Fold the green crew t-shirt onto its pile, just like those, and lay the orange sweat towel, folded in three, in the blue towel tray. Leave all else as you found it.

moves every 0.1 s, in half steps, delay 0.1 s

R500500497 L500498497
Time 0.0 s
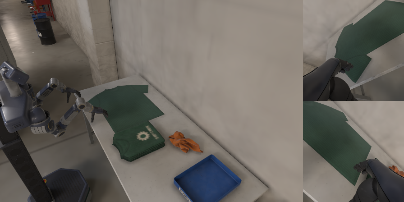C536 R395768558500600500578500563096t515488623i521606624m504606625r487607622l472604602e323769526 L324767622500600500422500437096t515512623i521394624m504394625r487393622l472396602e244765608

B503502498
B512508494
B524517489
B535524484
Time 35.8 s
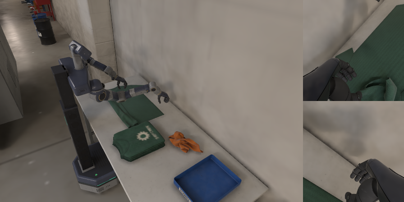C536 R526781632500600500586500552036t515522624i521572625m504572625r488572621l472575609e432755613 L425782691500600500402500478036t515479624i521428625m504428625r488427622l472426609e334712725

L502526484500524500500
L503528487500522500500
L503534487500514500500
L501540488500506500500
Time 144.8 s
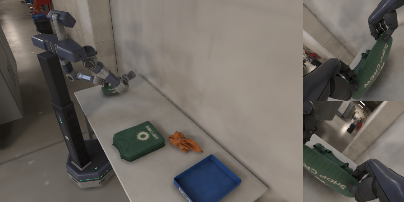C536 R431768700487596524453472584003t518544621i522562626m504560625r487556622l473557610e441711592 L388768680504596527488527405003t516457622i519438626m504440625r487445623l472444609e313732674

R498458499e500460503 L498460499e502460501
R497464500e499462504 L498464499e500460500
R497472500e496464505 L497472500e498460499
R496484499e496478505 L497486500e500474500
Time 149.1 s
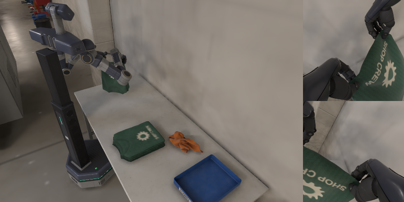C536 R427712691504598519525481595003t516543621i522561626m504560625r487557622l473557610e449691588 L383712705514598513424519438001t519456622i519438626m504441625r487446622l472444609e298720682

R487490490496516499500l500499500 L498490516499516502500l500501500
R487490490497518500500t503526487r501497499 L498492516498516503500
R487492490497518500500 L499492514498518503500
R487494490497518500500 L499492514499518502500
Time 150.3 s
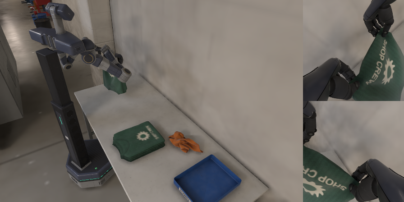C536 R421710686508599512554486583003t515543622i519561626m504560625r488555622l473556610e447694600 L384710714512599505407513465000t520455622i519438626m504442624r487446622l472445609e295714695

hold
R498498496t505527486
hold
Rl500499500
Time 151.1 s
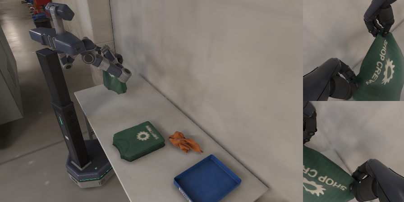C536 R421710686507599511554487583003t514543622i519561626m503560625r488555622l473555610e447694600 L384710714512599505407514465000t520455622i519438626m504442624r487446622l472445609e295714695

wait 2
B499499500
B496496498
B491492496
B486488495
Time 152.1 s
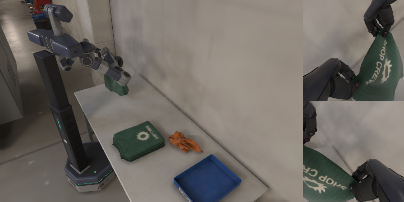C536 R424710665508599511557487581003t514543622i519561626m503560625r488555622l473555610e447694581 L388710694513599505406514468000t520455622i519438626m504442624r487446622l472445609e299714680

Li501523491 B465470486
B461467485
B458464485
B455461484
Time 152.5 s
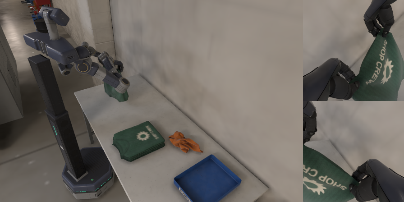C536 R428710638508599511561487578003t514543622i519561626m503560625r488555622l473555610e447694554 L393710669513599504405514472000t520455622i518438626m504442624r487446622l472445609e303714660

B452459482
B449458481
B448456481
B447455480
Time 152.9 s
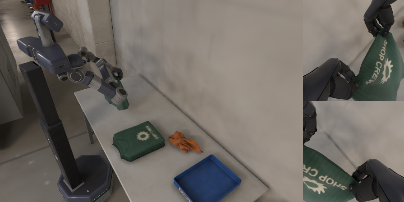C536 R430710602509599510565486575003t514543622i519561626m503560625r488555622l473555610e445694519 L398710635513599503403514478000t520455622i517438626m504442624r487446622l472445609e307714632

B446454480
B445453480
B444453480
B444454479
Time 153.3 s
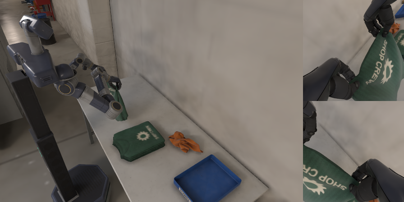C536 R431710569509599510569487571003t514543622i519561626m503560625r488555622l473555610e440694480 L400710604513599503402513483000t520455622i517438626m504442624r487446622l472445609e310714602

B445454480
B447455480
B449456481
B451458482
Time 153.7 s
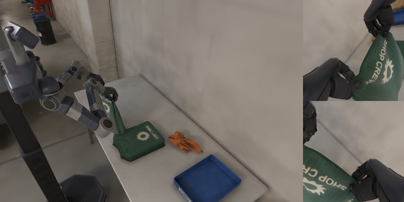C536 R429710532510599509573486567003t514543622i519561626m503560625r488555622l473555610e433694443 L401710568513599502402514489000t521455622i517438626m504442624r487446622l472445609e311714573

B453460483
B455462483
R496498502 B458464484
B462467486
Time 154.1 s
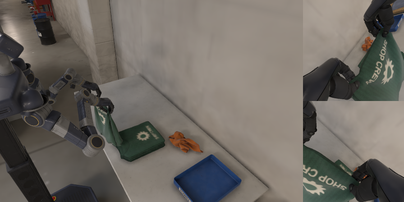C536 R426710498510599509577486562003t514543622i519561626m503560625r488555622l473555610e426694412 L400710536513599501401514495000t521455622i517438626m504442624r487446622l472445609e310714548

B466471487
B469474489
B473477490
B478481492
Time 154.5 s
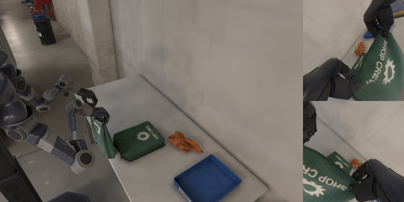C536 R424710480511599508579486560003t514543622i519561626m503560625r488555622l473555610e419694391 L398710518513599501401513498000t521455622i517438626m504442624r487446622l472445609e308714531

B483485494
Lt499475486 B487489495
B492493497
hold
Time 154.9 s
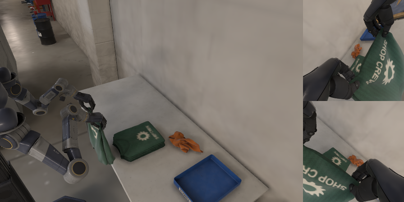C536 R422710470511599508580486559003t514543622i519561626m503560625r488555622l473555610e416694382 L397710509513599501401513499000t521455622i517438626m504442624r487446622l472445609e308714523

hold
hold
hold
hold
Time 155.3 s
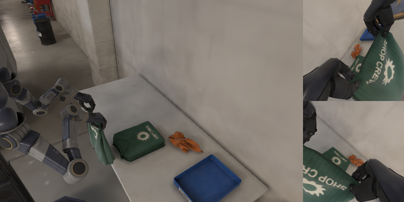C536 R422710471511599508580487559003t514543622i519561626m503560625r488555622l473555610e417694382 L397710510513599500401513499000t521455622i517438626m504442624r487446622l472445609e308714523

hold
hold
hold
hold
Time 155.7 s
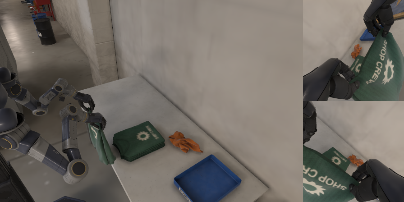C536 R422710471511599508580486559003t514543622i519561626m503560625r488555622l473555610e417694382 L397710510514599501401514499000t521455622i517438626m504442624r487446622l472445609e308714523

hold
hold
hold
hold
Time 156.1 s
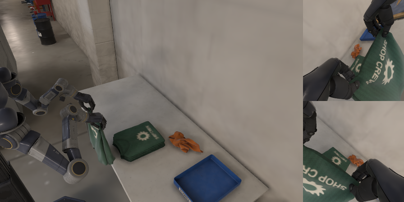C536 R422710471511599508580487559003t514543622i519561626m503560625r488555622l473555610e417694382 L397710510514599501401514499000t521455622i517438626m504442624r487446622l472445609e308714523

hold
hold
hold
hold
hold
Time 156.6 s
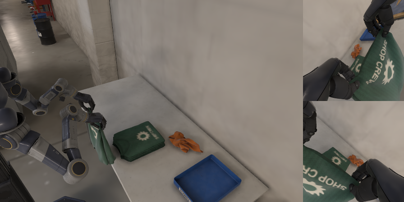C536 R422710471511599508580487559003t514543622i519561626m503560625r488555622l473555610e416694382 L397710510514599501401514499000t521455622i517438626m504442624r487446622l472445609e308714523

hold
hold
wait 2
R495502496 L495502496
R492504494 L494504495
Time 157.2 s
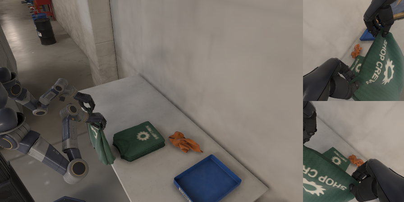C536 R422710471511599508580487559003t514543622i519561626m503560625r488555622l473555610e416694382 L397710510513599501401513499000t521455622i517438626m504442624r487446622l472445609e307714523

R491506493499502502500 L492506494499502502500
R488508493 L491508493500502503500
R486510492499502502500 L489512491500502503500
R486512489 L489512491
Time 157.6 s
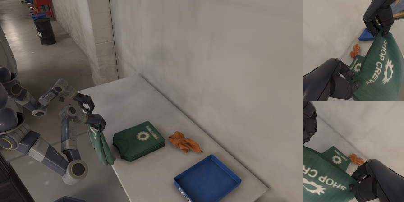C536 R420712470510599507580488558003t514543622i519561626m503560625r488555622l473555610e415696381 L396712509512599500401512500000t521455622i517438626m504442624r487446622l472445609e306715521

R486512489499502502500 L489510491499502502500
R489508491 L489510494500502503500
R491506493 L491508495
R492506494499500502500 L494506495
